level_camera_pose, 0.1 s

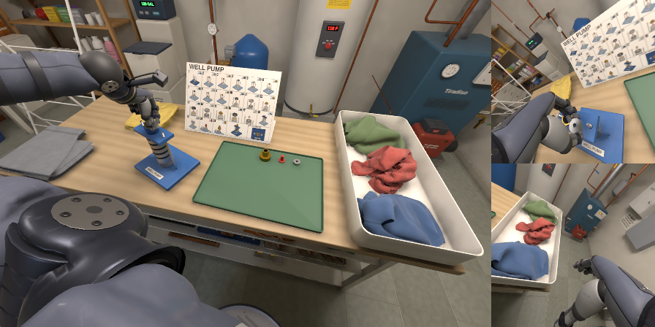R 537 312 107, 0 100 0, 59 0 81, 96, tips 15 -12 123, 21 106 124, 4 106 125, -13 107 122, -28 104 102. L -281 349 492, 0 100 0, 15 0 -99, 21, tips 16 -28 124, 23 -64 125, 6 -64 126, -10 -43 56, -22 -42 51. Base. Head 36 47. Camera 586, 0 73 68, 100 0 0
R634578277500600500559500581096t500500500i500500500m500500500r500500500l500500500 L430587373500600500515500401021t500500500i500500500m500500500r500500500l500500500 B500500500 E500500

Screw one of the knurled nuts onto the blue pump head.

L431587373500600500515500401007t501487497i499507498m500507498r500501500l501501500
